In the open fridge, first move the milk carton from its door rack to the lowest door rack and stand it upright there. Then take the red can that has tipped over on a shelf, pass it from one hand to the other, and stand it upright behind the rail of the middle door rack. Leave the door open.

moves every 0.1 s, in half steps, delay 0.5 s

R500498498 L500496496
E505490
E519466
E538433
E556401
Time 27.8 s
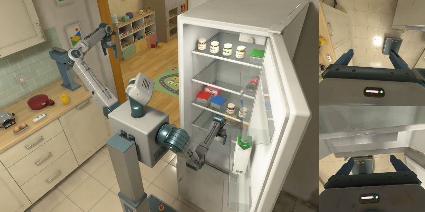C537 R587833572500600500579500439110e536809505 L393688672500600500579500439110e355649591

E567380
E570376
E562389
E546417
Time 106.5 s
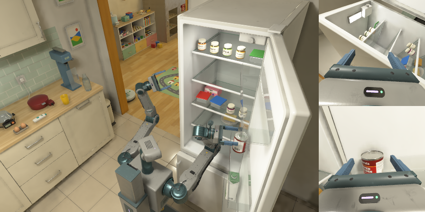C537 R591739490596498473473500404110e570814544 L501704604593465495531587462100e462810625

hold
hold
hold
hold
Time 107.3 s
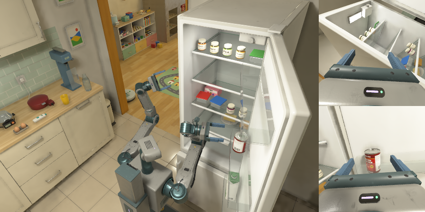C537 R575736495596498473473499404110e549808555 L501704604593465495531587462100e462810625

hold
hold
hold
hold
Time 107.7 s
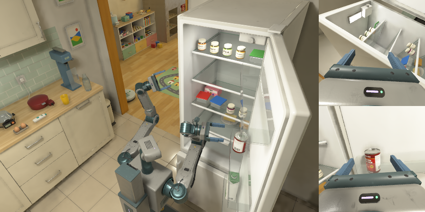C537 R575736495596498473473500404110e549808555 L500704604593465495531587462100e462810625

hold
hold
hold
hold
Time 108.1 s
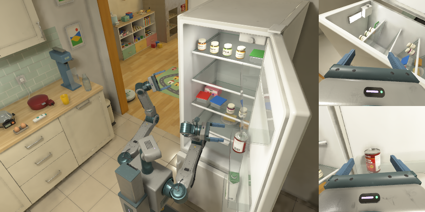C537 R575736495596498473473500404110e549808555 L500704604593465495531587462100e462810625

done
